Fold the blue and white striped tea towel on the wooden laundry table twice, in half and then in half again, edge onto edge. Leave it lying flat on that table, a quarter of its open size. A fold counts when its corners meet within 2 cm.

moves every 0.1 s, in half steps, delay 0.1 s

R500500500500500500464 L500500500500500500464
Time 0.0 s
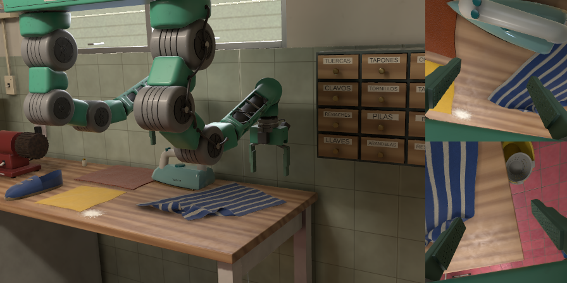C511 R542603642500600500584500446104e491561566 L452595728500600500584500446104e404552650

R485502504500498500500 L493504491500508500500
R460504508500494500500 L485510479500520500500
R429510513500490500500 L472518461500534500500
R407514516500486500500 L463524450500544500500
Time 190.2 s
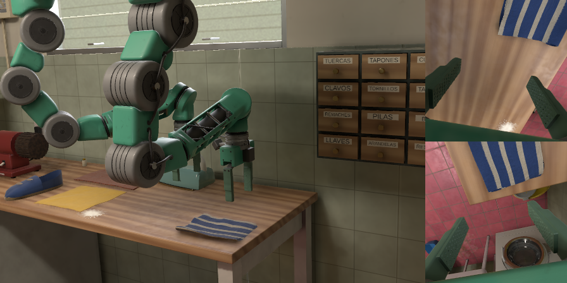C511 R516605593500600500554500584093e458559520 L477605652500600500446501416104e389556618

done
